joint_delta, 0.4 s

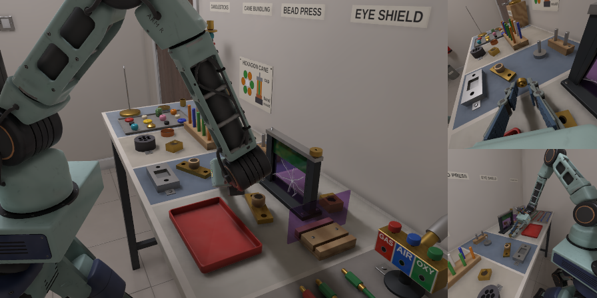R joints 16 40 9 118 58 63 26, 408 175 38, -13 84 -52, 99 16 0, 26. Torso joints 344. Base. Camera 399 -592 461, 1 91 -41, 100 -2 -1

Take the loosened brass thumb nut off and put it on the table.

R499516500496503493492474 B500500500
